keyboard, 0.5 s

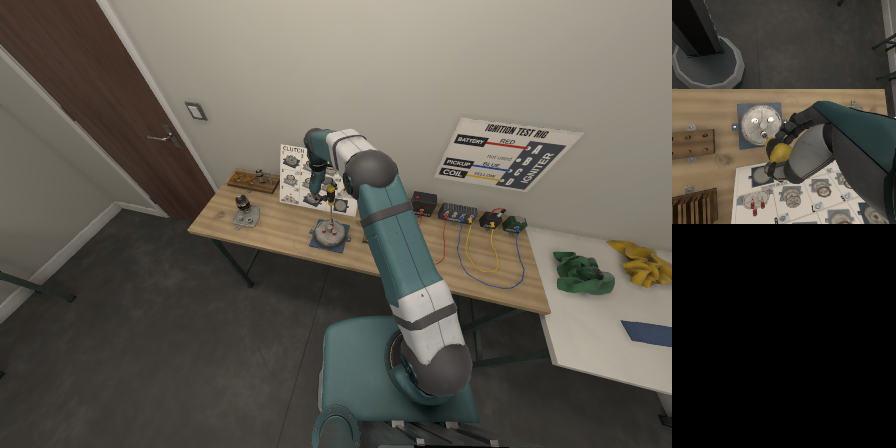R -23 649 625, 52 80 29, -68 60 -41, 38, tips 15 19 124, 24 70 125, 6 74 125. Base. Head 1 54. Camera 925, 0 81 59, 100 0 0

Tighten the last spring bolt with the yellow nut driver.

> w3 e58 x15
